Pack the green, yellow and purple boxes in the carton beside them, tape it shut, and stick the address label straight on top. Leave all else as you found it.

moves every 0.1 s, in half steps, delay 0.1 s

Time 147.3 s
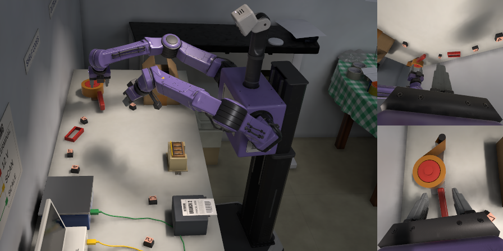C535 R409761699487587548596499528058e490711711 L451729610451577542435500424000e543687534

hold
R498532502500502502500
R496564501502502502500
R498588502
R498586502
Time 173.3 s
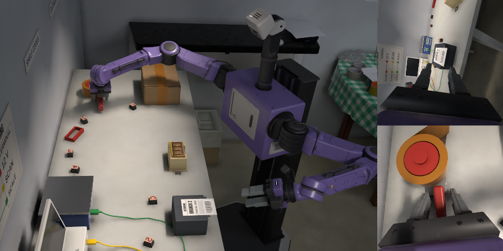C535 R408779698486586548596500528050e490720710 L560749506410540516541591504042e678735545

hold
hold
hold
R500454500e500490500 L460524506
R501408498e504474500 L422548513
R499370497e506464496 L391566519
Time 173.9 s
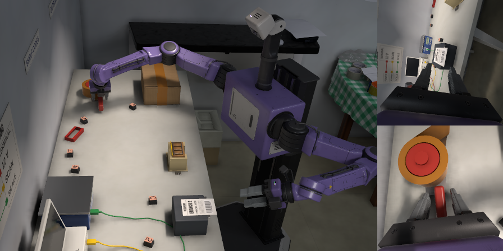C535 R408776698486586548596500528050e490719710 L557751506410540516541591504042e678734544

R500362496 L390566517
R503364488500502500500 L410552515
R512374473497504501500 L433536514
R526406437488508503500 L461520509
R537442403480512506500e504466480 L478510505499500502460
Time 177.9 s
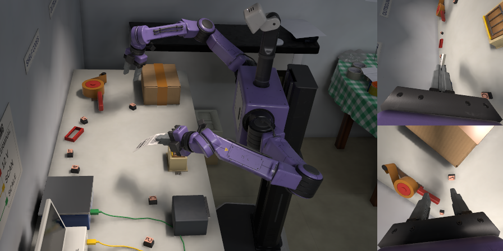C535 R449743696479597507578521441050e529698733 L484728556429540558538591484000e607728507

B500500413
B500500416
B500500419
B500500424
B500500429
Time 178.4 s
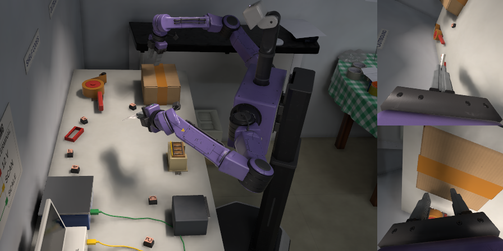C535 R473743737482597513557521421050e561698750 L465728593449540576532591474000e568728511

B500500436
B500500444
B500500452
R499500498 L501500497 B500500461
B500500470
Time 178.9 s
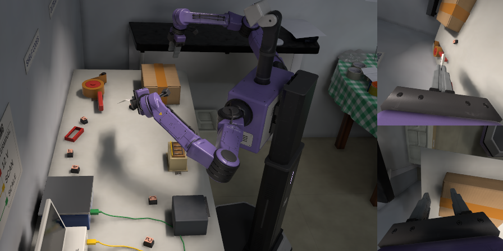C535 R496743761485597517540521411050e586698755 L460728622466540585525591468000e541728521

R498500497 B500500480
L500500497 B500500489
R498498497 L499500496
hold
hold
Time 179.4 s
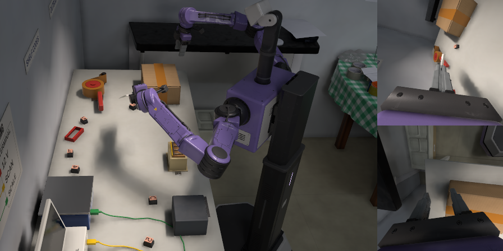C535 R502743766486597517535521409050e594698756 L459728628470540587524591467000e534728525

hold
hold
L514504545500506500500
L524510589503514500500
L535514626503520500500
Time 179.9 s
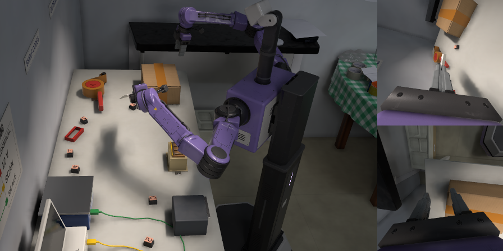C535 R502743765485597518535522409050e593698756 L460729631471539587523591466000e534728525

L536514635504522502500
L536514635504520502500
L538514634504520502500
L538514634504520502500
L538512634504522502500
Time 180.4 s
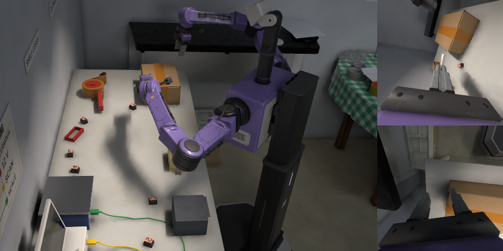C535 R502743766485597518535522409050e593698756 L467732659485537592517592465000e512729533

L538514634503522500500
L538512634503520500500
L538514634503520500500e416528615
L538514634504520502500
L538514634504520502500
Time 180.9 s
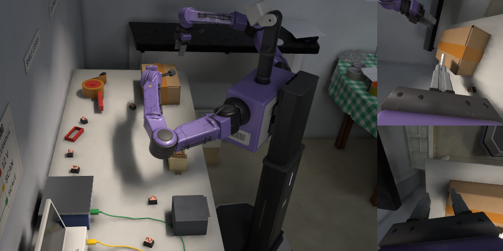C535 R502743766485597518535522409050e593698756 L474735688499536593511593465000e491734554

R495502494498502501511 L535516631504520502500
R470500463489508506500 L534522619504518502500e462524613
R439498428480516510510 L530534600504516502500e475528601
R416496401472520513500 L519546563e489528558
R407496389472522513500 L508554524e499526518
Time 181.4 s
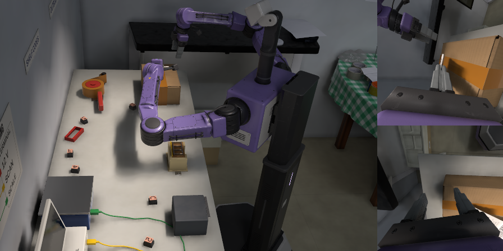C535 R496743759483598512529516406066e590698754 L481740714512533593505594466000e480739578

R407496389472522516500 L502552496500502500500
R414496395474522515500 L503544488
R438496427481516512500 L502534489
R467500462 L503532490
L501528492
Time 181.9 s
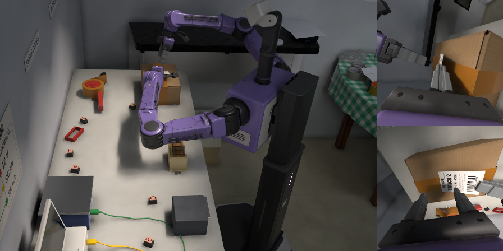C535 R479742738475597497514501401066e576698745 L482749714514533593505594466000e480743580

L502524493
L502516496
L500508497500500500513
L499502498
hold
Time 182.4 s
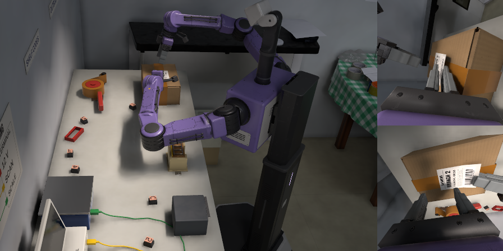C535 R478742738474597497514500401066e576698744 L482753713514533593505594466013e481745578

hold
hold
hold
hold
R503514468 L502494479
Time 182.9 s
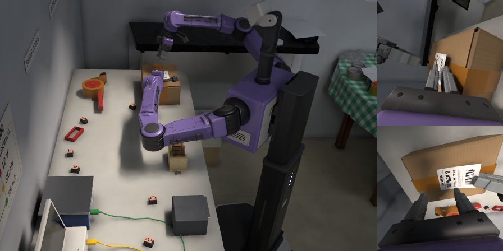C535 R478742738474597497514500401066e576698744 L482753713514533593505594466013e481745578

R508528437e505498504 L504484459
R511542414 L507458440e514482445
R511544417 L510432433500500500540e515474444
R508548444 L510412430500500500540e519470441
R504548472 L511404427500500500540
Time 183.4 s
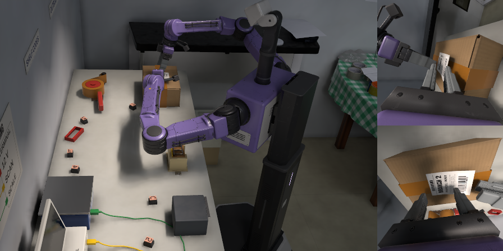C535 R480749724474597497513501401066e576698744 L483746703513533593505594466037e483742570

R502546493 L511402422500500500518
R502540499 L511408422
R503526500 L510434443
R502508499 L504464469
R500490500
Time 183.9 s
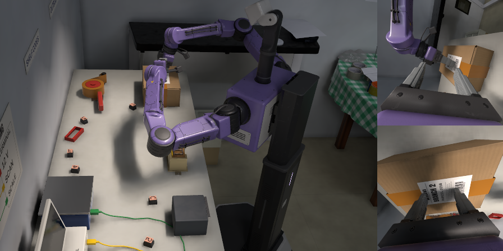C535 R481757723474596497513500401066e576699745 L486728688513533594505594466070e489734557

R498474501
R498470501
hold
R502490499
R500498500500500500460
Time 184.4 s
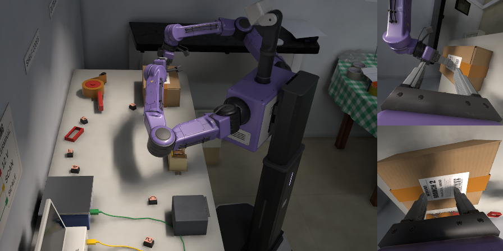C535 R481753722474597497514500401066e576697744 L485727687513533593505594466070e489734557

R498500501500500500460
R500500500500500500460
R500500500500500500464 L502500499
hold
hold
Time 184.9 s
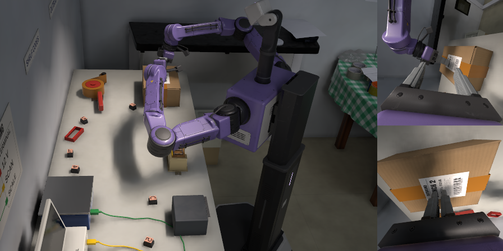C535 R480753723474597497514500401000e576697744 L485727687513533593505594466070e489734557

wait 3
R502506499
R502514499e501512504
R500524500
R501530502
R500522500
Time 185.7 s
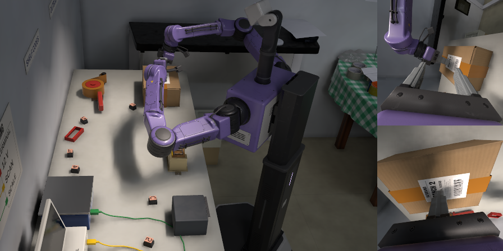C535 R480755722474597497514500401000e576699745 L485727687513533593505594466070e489734557

R500510500
R500490500
R500468500
R500444500
R500426500498500501533
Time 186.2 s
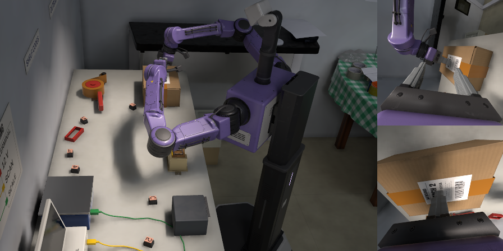C535 R480755723474597497514500401000e576699745 L485727688513533593505594466070e489734557

R501410504e502478486
R500398513500500500540e500478483
R497390520500500500537
R498392521
R499422516
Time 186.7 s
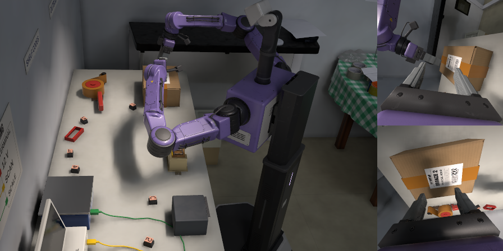C535 R480736724474596496514500401070e576694741 L485727688513533593505594466070e489734557

hold
R500488503
hold
hold
hold
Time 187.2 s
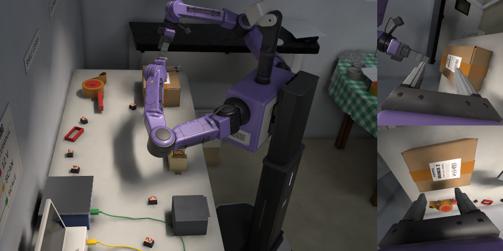C535 R480726726474596496514500401070e576691738 L485727688513533593505594466070e489734557

hold
hold
hold
hold
hold
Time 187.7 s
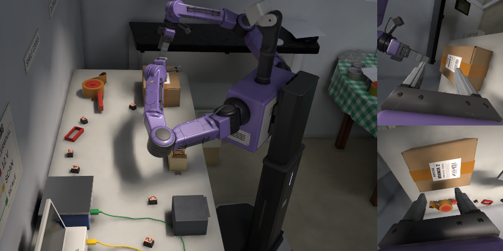C535 R480726726474596496514500401070e576691738 L485727687513533593505594466070e489734557

hold
hold
hold
hold
hold
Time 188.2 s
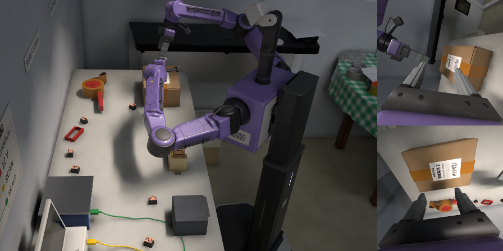C535 R480726726474596496514500401070e576691738 L485727687513533593505594466070e489734557

done
